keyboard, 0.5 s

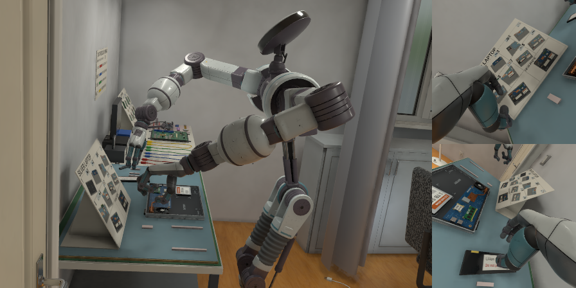R -319 647 1965, -11 99 -2, -16 -4 -99, 45, tips 21 25 153, 34 91 155, 9 91 154. L -169 585 1402, -35 91 -21, 92 30 -24, 16, tips 24 -32 133, 26 -84 135, 9 -54 93. Base. Camera 751, 3 25 97, 99 -11 0

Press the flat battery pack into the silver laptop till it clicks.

R> a46 f10 w8 i2 q18 l5 x1
